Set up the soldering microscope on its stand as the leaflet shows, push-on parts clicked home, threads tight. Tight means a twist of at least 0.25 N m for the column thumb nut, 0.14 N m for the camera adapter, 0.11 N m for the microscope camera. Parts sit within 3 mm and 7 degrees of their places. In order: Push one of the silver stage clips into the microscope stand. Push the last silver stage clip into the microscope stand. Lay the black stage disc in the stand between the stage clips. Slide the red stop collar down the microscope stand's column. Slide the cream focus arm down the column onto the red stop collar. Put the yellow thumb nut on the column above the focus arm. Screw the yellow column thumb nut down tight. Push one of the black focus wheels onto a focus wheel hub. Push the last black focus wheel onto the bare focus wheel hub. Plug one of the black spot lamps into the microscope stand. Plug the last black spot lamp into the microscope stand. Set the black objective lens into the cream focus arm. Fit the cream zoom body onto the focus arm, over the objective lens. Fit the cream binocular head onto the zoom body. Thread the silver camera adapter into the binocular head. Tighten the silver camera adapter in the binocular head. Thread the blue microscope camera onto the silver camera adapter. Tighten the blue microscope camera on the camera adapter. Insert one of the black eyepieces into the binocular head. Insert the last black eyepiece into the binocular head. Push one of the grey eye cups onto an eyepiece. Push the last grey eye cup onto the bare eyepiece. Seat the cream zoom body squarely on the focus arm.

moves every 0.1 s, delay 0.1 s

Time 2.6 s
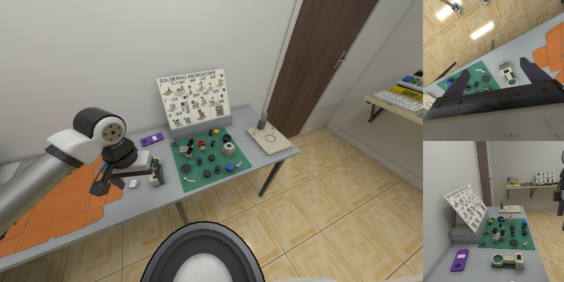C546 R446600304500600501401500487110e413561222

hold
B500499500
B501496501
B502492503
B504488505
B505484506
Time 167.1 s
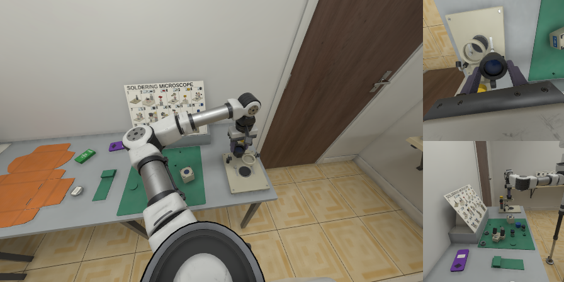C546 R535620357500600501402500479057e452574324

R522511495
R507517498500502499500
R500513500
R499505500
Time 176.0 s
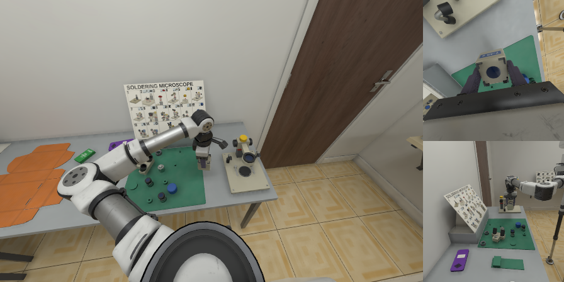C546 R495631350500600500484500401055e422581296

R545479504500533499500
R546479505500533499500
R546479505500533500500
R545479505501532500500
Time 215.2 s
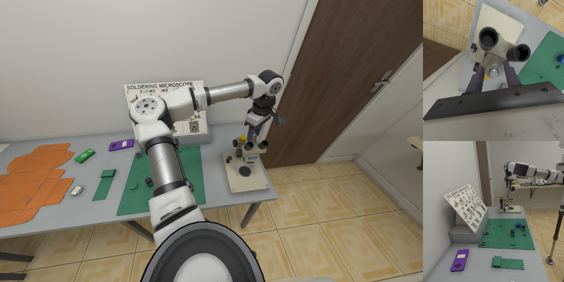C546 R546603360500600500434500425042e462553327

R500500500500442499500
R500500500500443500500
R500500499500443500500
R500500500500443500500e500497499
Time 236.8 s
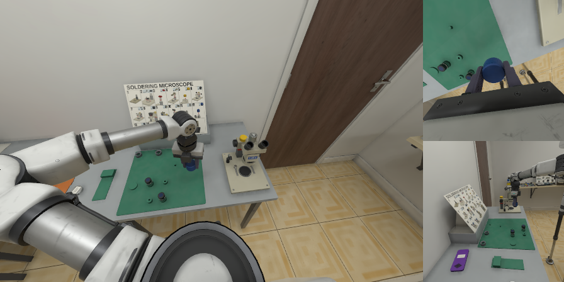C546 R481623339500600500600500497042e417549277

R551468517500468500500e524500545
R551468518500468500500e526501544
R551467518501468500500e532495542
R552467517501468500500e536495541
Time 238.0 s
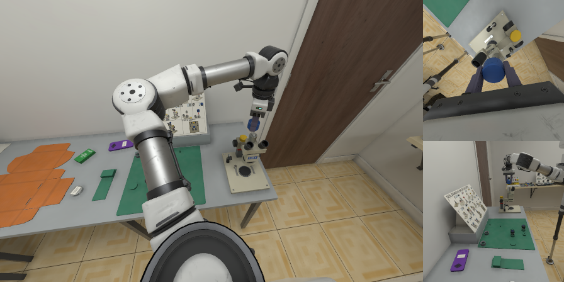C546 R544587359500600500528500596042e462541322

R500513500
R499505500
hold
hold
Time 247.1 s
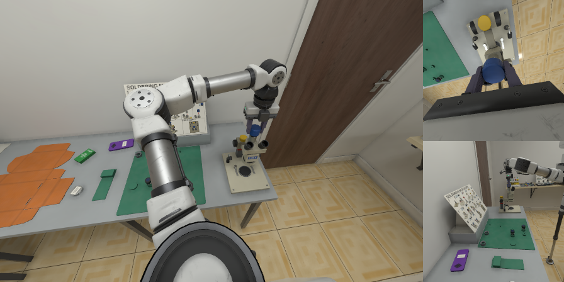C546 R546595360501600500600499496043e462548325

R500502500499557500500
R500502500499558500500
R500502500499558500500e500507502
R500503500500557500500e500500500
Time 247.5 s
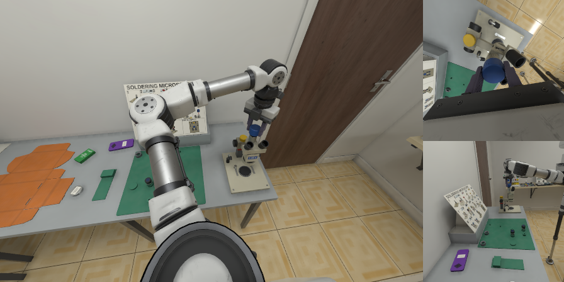C546 R546595360500600500564500423043e462553327

R500503500500557500500
R500503500499557500500e501506502
R500503500499557500500e499498499
R500503500499557500500
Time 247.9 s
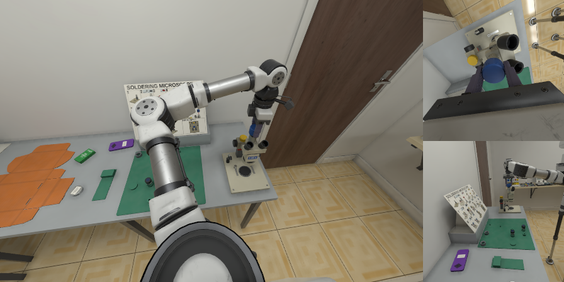C546 R546595360501600501487501401043e462554327

R500503500499558500500
R500503500499558500500e499498499
R500503500500557500500
R500503500500557500500
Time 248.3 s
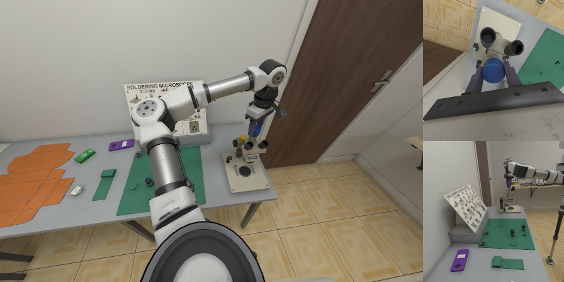C546 R546596359501600500417501444043e462554327

R500503501499558501500e501502501
R500503501499558500500e499494498
R500502500500557500500
R500501500500555500500
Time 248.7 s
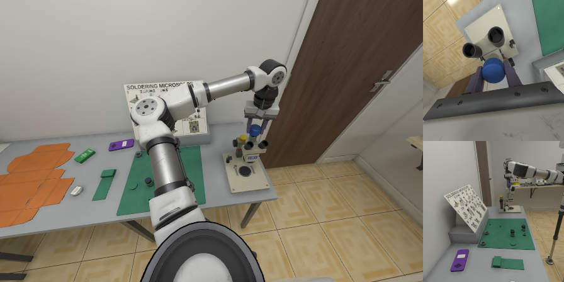C546 R546596360501600500403501524043e462554327

R500500501500546500500
R500500501500533500512
R500500500501518500500
hold
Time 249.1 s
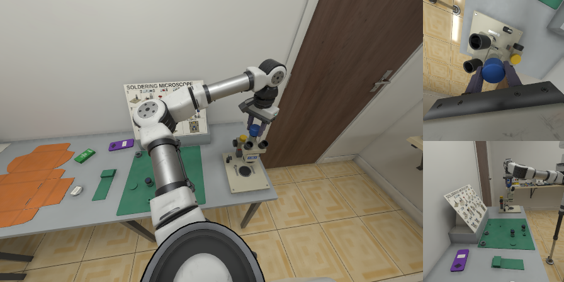C546 R546596360501600500438501578043e462557328

R500500500500501500500
R500500500500497500500
R500500500500486500500
R500500500500472500500
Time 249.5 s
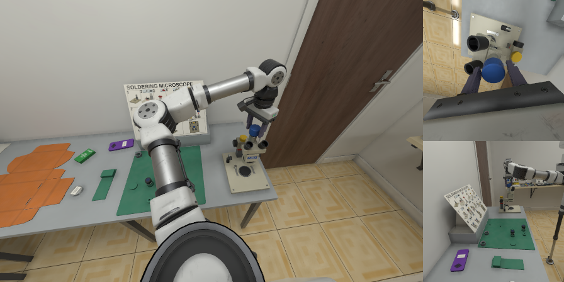C546 R546596360501600500441500581055e462557328

R500500500500458500500
R500500500500448500500
R500500500500443500500
R500500500499442500500
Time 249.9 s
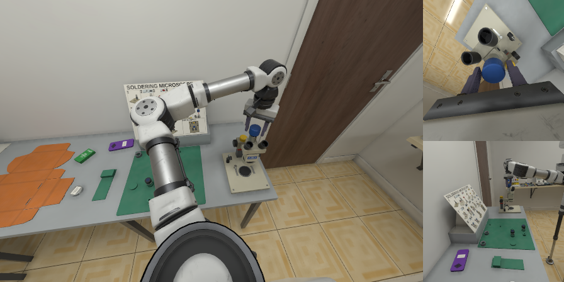C546 R546596360501600501407501538055e462554327

R500500500499443500500
R500500500500443500500
R500500500500443500500
R499500500500442500500
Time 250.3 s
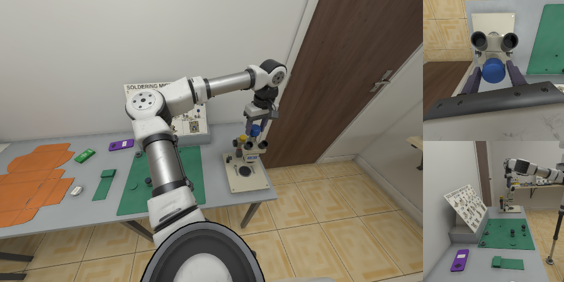C546 R546596360501600500410501456055e462548325

R499500500500442500500e500490496
R500500500500443500500e500498499
R501500500500443500500e501499500
R500500500500443500500e500503501
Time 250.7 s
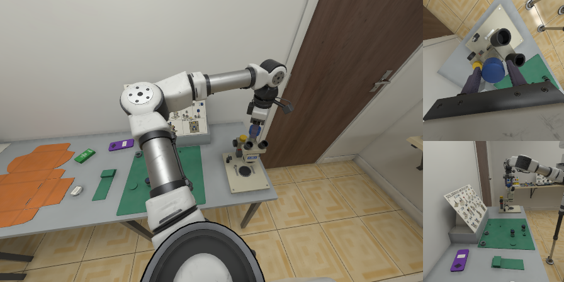C546 R546595360501600500472500404055e462544324

R500500500500443500500
R500500500500443500500e500500500
R500500500500442501500e500501501
R500500500500442500500e500500500
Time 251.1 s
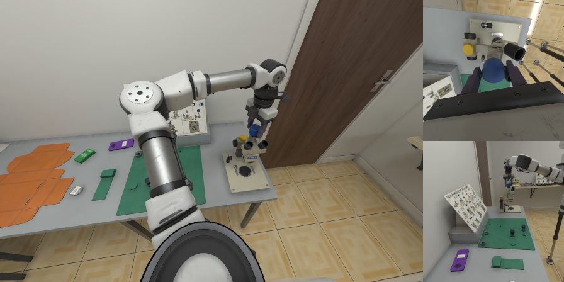C546 R546595360501600500553500415055e462543323

R500500500500443500500e500502501
R500500500500443500500
R500500500500443500500e501499500
R500500500500444501500e500503501
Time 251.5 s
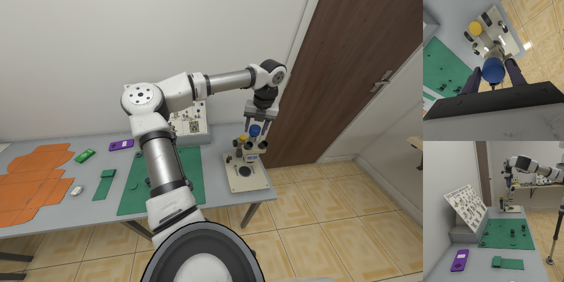C546 R546596360501600500598499482055e462543323

R500500500500454500500
R500500500500467500500
R500500500500482500500
R500500500
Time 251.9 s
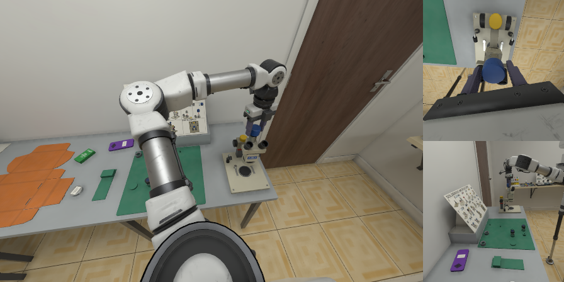C546 R546596360501600500588499547055e462542323

hold
hold
hold
R500500500500500500493
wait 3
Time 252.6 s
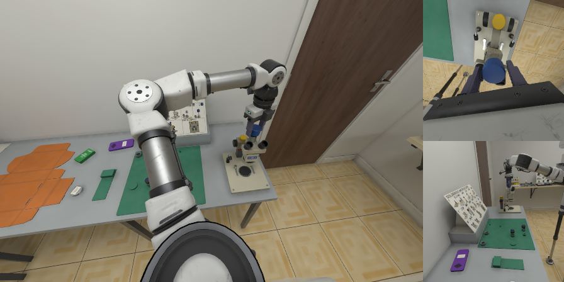C546 R546596360501600500585499552055e462542323

hold
R500500500500500500493
hold
R500500500500500501493
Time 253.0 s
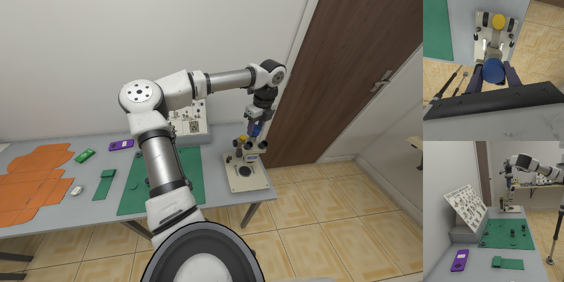C546 R546596360501600500585499552043e462542323

hold
R500500500500500500500
R500500500500502500500
R500500500500514500500
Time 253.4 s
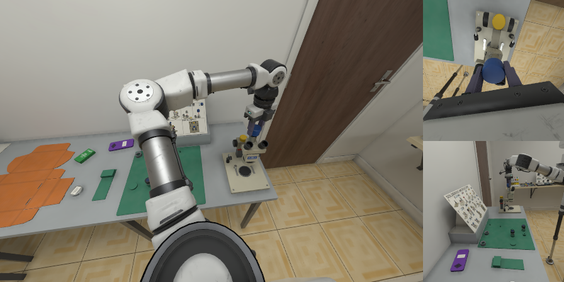C546 R546596360501600500585499552043e462542323

R500501500500528500500
R500502500500542500500
R500502500500552500500
R500503500500557500500
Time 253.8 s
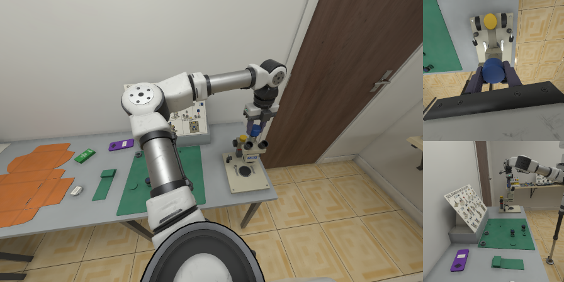C546 R546596360500600500598500517043e462545324

R500503500500558500500
R500502500500557500500
R500502500500557500500
R500502500500558500500
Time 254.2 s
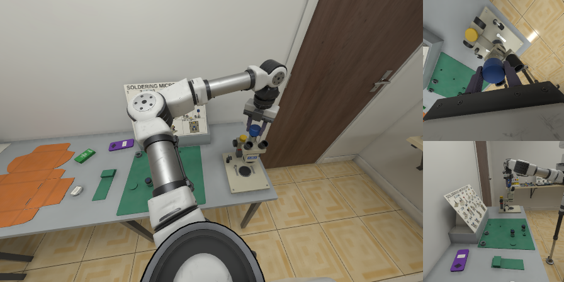C546 R546596360500600500579500439043e462551326

R500503500499558500500e499505501
R500503500499557500500
R500502500499557500500
R500503500499558500500e499501500
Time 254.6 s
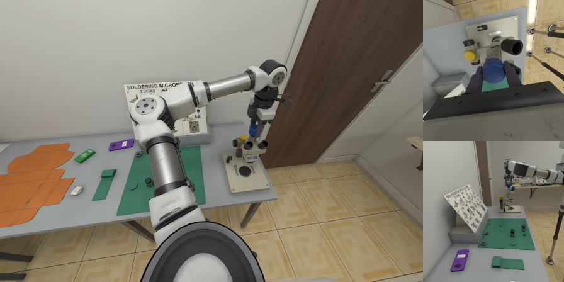C546 R546596360500600500508500400043e462554327

R500503500499558500500e499494498
R500503500500557500500
R500503500499557500500e499506501
R500503500499557500500e499498499
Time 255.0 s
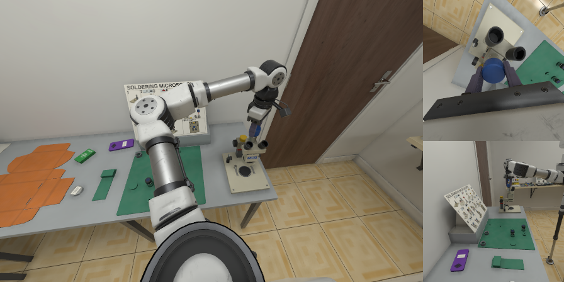C546 R546596360501600501431501427043e462554327

R500503500499558500500
R500503500499558500500
R500503500499557500500e499498499
R500502500500557500500
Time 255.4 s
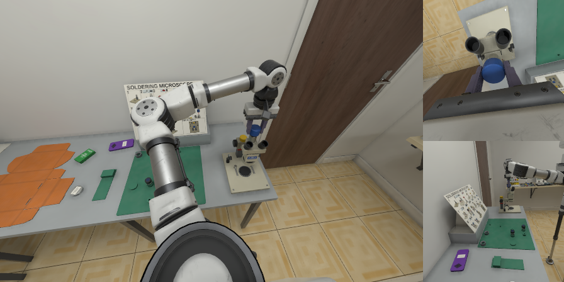C546 R546596360501600500400501503043e462555328

R500501500500556500500
R500500501500546501500
R500500501500533501512
R500500500500518500500
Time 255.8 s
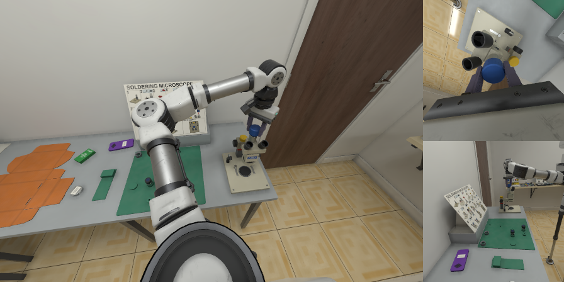C546 R546596360501600500430501572043e462556328

hold
hold
hold
hold
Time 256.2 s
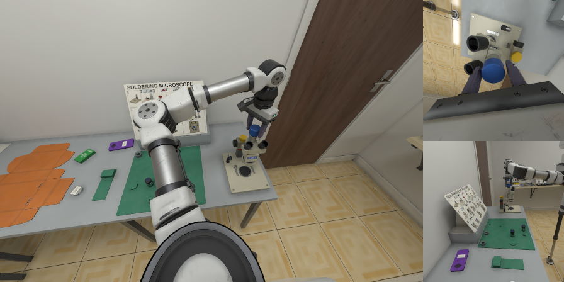C546 R546596360501600500442501582055e462557328

R500500500500498500500
R500500500500487500500
R500500500500474500500
R500500500500461501500
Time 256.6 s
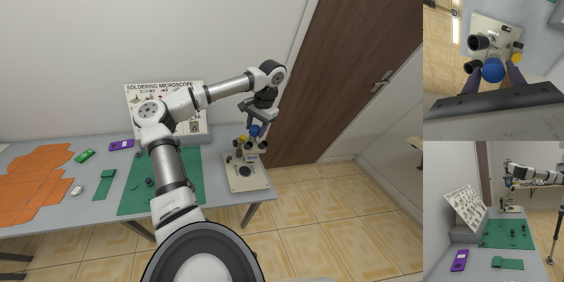C546 R546596360501600500436501577055e462557328

R500500500500452501500
R500500500500448500500e499484495
R500500500500447499500
R500499500500447500500
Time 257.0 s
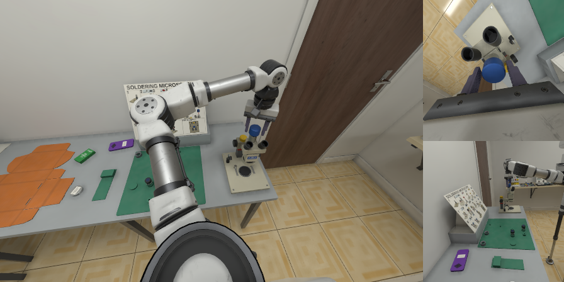C546 R546596360500600500403500523055e462552327

R499500500500447500500
R500500500500447500500
R500500500500447500500
R500500500500447500500e500495498
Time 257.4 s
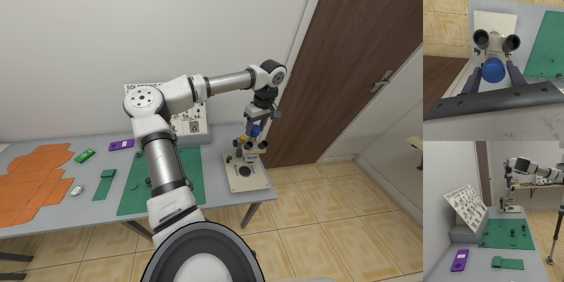C546 R546596360501600500414500449055e462546324

R500500500500447500500e499501500
R500501500500447500500
R500500500500448500500e500502501
R500500500500448500500
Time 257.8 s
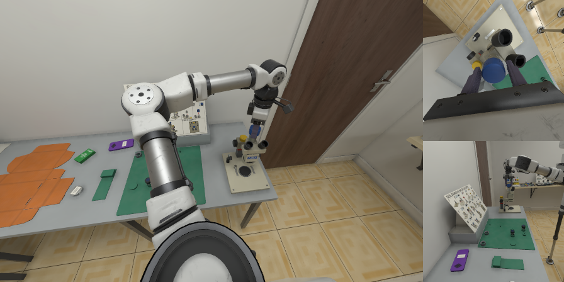C546 R546596360501600500475500403055e462543324

R500500500500447500500e500499499
R500500500500447500500e500503501
R500500500500447500500
R500500500500447501500e501495499
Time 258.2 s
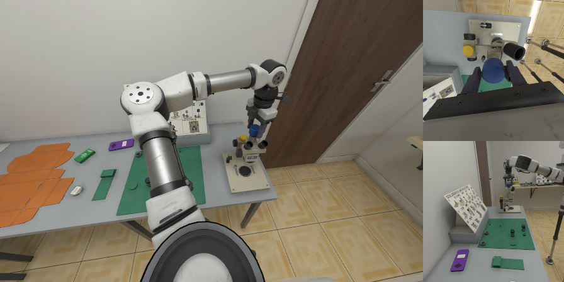C546 R546596360501600500549499413055e462544324

R500500500500447501500e500502501
R500500500500447500500
R500500500500447500500e499501500
R500499500500447501500e500502501
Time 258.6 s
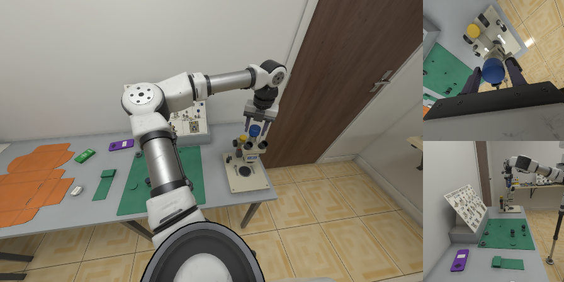C546 R546596360501600500596499472055e462543323

R500500500500449501500
R500501500500458500500e500496498
R500500500501469500500e499507502
R500500500500483500500
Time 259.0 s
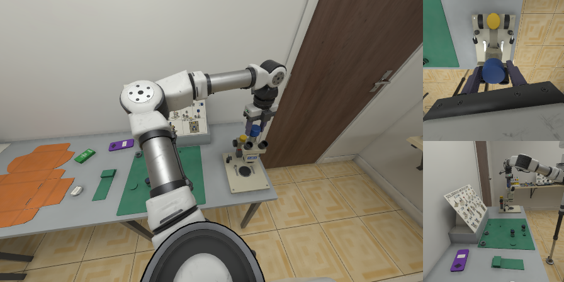C546 R546596360501600500591500541055e462543323

hold
R500500500
hold
hold
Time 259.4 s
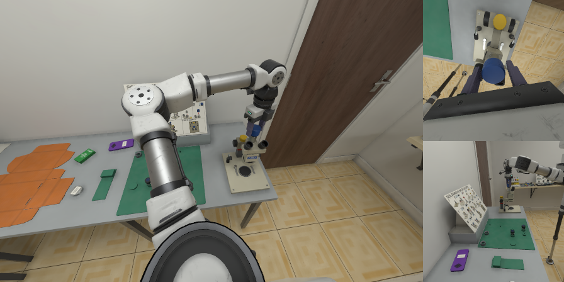C546 R546596360501600500584500555055e462545324

hold
R500500500501500500460
R500500500501500500460
R500499500500500500460
R500500500500500500460
R500500500500500500490
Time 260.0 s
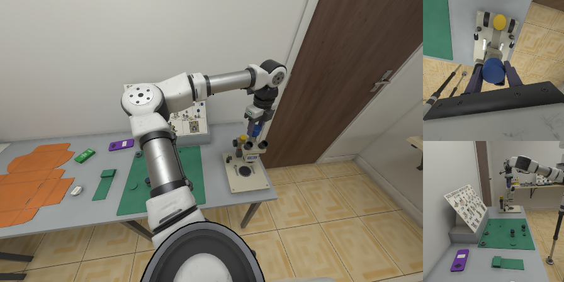C546 R546596360501600500584499555043e462544324

R500500500500500500490
R500500500500502500490
R500502500500513500500
R500503500500526500500
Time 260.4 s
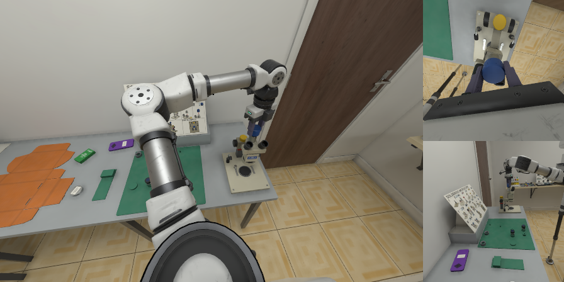C546 R546596360501600500584499554043e462544324

R500505499500540500500
R500507499500549500500
R500507499499553500500e501520507
R500507500499554500500
